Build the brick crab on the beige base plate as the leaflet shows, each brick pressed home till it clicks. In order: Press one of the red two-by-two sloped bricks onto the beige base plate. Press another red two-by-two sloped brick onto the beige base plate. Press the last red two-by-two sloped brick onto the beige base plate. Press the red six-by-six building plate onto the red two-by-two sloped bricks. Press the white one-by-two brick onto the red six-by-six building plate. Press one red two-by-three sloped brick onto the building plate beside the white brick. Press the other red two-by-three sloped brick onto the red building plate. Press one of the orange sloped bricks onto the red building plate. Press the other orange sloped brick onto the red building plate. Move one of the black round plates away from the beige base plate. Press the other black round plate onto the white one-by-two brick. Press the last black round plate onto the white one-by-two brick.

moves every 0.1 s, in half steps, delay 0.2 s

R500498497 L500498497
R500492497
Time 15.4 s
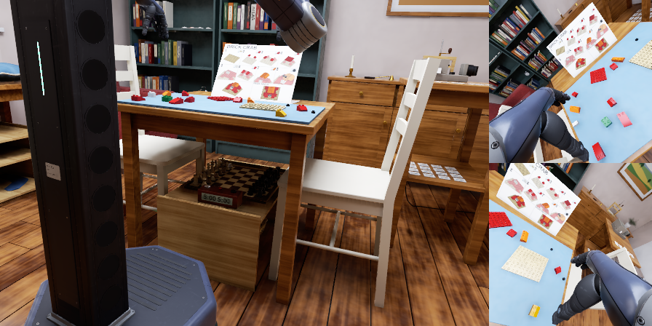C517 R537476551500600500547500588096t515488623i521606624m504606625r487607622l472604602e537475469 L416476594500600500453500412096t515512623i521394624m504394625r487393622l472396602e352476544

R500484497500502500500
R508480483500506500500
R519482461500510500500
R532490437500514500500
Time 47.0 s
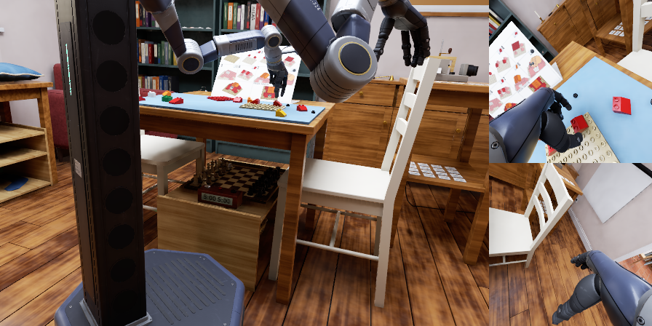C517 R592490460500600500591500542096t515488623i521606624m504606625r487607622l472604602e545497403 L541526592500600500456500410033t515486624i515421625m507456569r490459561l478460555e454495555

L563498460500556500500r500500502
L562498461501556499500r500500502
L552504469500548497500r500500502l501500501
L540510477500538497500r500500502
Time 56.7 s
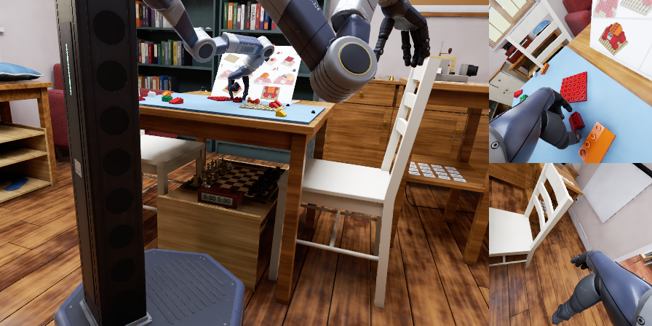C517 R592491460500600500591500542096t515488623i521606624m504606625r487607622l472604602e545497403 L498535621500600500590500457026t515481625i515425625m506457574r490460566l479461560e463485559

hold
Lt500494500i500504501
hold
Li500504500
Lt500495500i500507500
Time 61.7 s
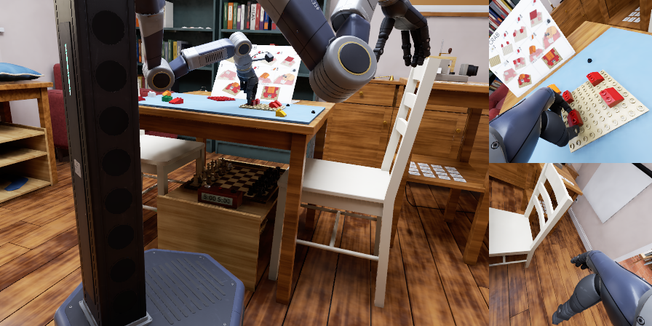C517 R592490459500600500591500542096t515488623i521606624m504606625r487607622l472604602e545497403 L512534585501600501468501405013t515471624i515432625m506455563r490457556l478458551e432511539

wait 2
L497512500t503477493i504523493
L499502499t500499500i500501500
L499498499t500501500i500499500
L497494497t500502500i500497500
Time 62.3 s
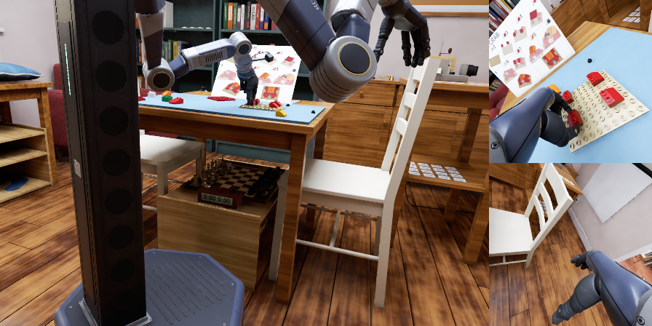C517 R592491459500600500591500542096t515488623i521606624m504606625r487607622l472604602e545497403 L512534585501600500468500405014t515472624i515432625m506455563r490457556l478458551e432511539

L497478497t500502500i500497500
L497462497t500509500i500493500m500501503r500501502l500501501
L499458499t500510500i500491500m500501506r500503503l501502505e507486525
L499466501t500508500i500495500r500502506l500501504
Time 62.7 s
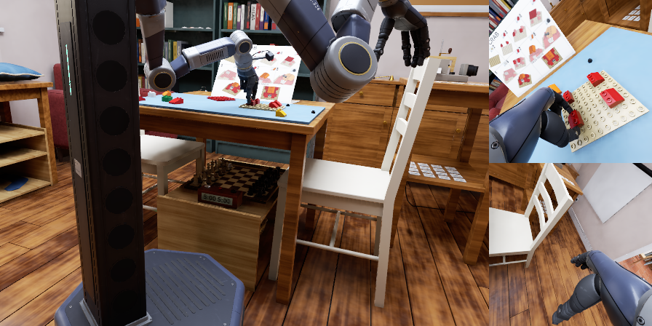C517 R592491460500600500591500542096t515488623i521606624m504606625r487607622l472604602e545497403 L511532585500600500468500405018t515475624i515429625m506455563r490457556l478458551e432510540

L499480501t500503500i500499500m500500506r500501504l501502504
Lm500500506r500500503l500501504
Lr500500502l501501504
Lr500500502l500499503
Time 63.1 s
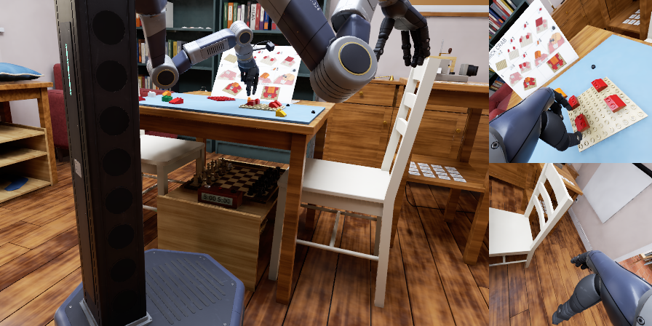C517 R592490460500600500591500542096t515488623i521606624m504606625r487607622l472604602e545497403 L512525585500600500468500405030t514484624i515422625m506457569r490460561l478460555e434508544

Lr500500502l501500501
Lt501503501i500496501
Lt501511501i500486501r500500502
Lt500521500i500478499
Lt500524498i500477497l500500501
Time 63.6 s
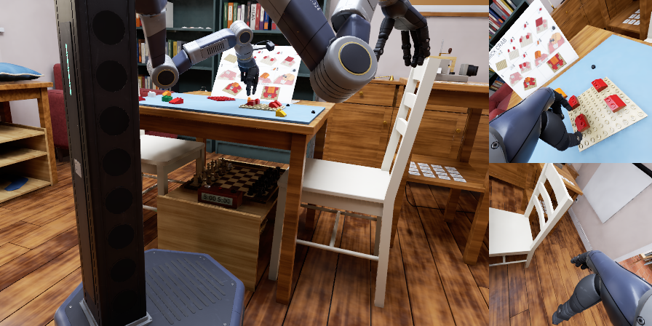C517 R592490460500600500591500542096t515488623i521606624m504606625r487607622l472604602e545497403 L512525585500600500468500405031t515485624i515422626m506457574r490460564l479461559e434508544

hold
Lt500509498
hold
hold
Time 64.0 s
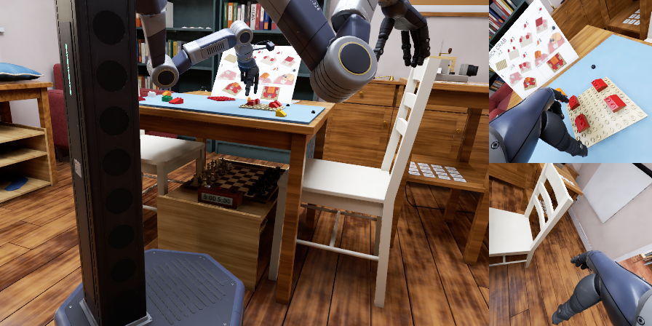C517 R592490460500600500591500542096t515488623i521606624m504606625r487607622l472604602e545497403 L512525585500600500468500405068t515509624i515396624m506457574r490460565l479461559e434508544

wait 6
L493500507t500489502i500513502
L487500518t500484500i500518497
L476502532500496500500t500485498i500516496
L467502548500494500500t500489493i500513486
